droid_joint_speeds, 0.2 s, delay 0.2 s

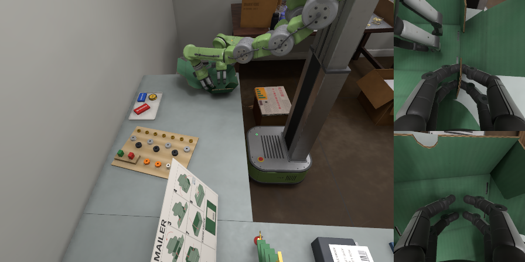R joints -5 -17 44 74 149 125 51, 438 -110 27, -2 22 -98, -4 97 22, 14, tips 18 -14 147, 18 15 143, -18 14 145, -18 -9 143. L joints -22 40 15 31 141 134 69, 511 -25 58, -39 -4 -92, -10 99 0, 0, tips 18 8 145, 18 -4 145, -18 -8 146, -18 4 146. Torso joints 721. Base. Camera 451 1084 852, 11 -67 -73, -99 -7 -8

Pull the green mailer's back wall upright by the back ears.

[0.16, -0.16, 0.61, -0.14, -0.70, 0.67, -0.71, 0.70, 0.000, 0.018, -0.002, 0.000, -0.024, 0.002, 0.000, -0.023, 0.000, 0.000, 0.015, 0.000, -0.22, -0.83, 0.45, 0.86, -0.28, -0.09, 0.41, 1.00, 0.000, 0.000, 0.000, 0.000, 0.000, 0.000, 0.000, 0.000, 0.000, 0.000, 0.000, 0.000, 0.001, 0.000, 0.000, 0.00]
